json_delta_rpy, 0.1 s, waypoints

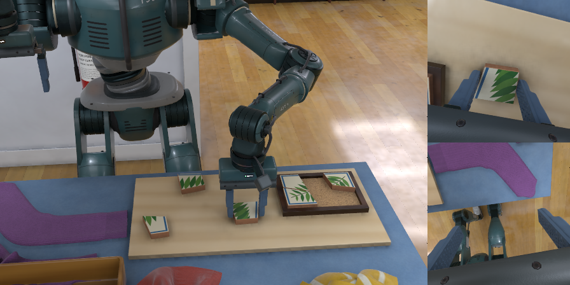R 366 -226 270, 0 0 -100, 0 -100 0, 110. L 541 214 33, 0 0 -100, -11 -99 0, 54. Base. Camera 1341 16 738, -83 14 -55, 17 99 -1

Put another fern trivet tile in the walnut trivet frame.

{"right": {"position": {"x": 0.9, "y": 0.1, "z": -0.3}}, "left": {"position": {"x": 0.0, "y": 0.0, "z": 20.0}, "grip": 0.38}, "base": {"forward": -0.4, "left": -0.4, "turn_left": 0.0}}
